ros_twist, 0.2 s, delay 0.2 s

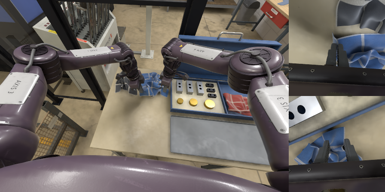R 599 -68 59, 0 0 -100, -95 31 0, 32. L 569 82 51, -1 -30 -95, 100 -1 -1, 3. Base. Head 7 56. Camera 129 9 647, 56 7 -83, 12 -99 0

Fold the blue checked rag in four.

right_twist: {linear: {x: -0.003, y: -0.016, z: -0.047}, angular: {x: 0.02, y: 0.01, z: 0.02}}
right_gripper: {position: 0.033}
left_twist: {linear: {x: 0.000, y: 0.000, z: 0.000}, angular: {x: 0.00, y: 0.00, z: 0.00}}
left_gripper: {position: 0.005}
cmd_vel: {linear: {x: 0.000, y: 0.000}, angular: {z: 0.00}}
head: {pan: 0.00, tilt: 0.00}
